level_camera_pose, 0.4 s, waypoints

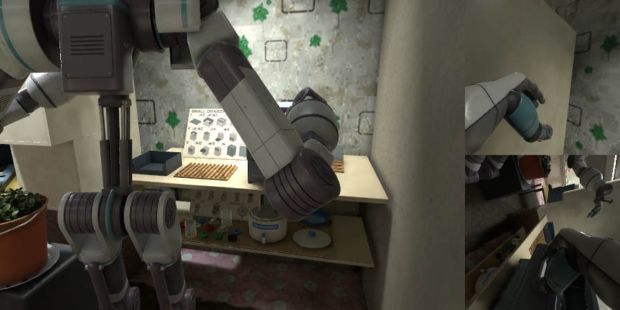R 153 293 1171, 13 71 69, -98 1 18, 26, tips 22 26 153, 23 89 154, 9 56 79. L -560 37 1517, 15 60 78, 70 49 -51, 56, tips 22 -20 153, 30 -96 155, 6 -96 154. Base. Camera 1253, -1 27 96, 100 3 0
R538573543513571569402501518026t500500500i500500500m500500500 L360509629515560578570549449056t500500500i500500500m500500500 B500500500

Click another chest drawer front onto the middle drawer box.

R537573545513571569402500517011t505536489i505465489 Lm500500501
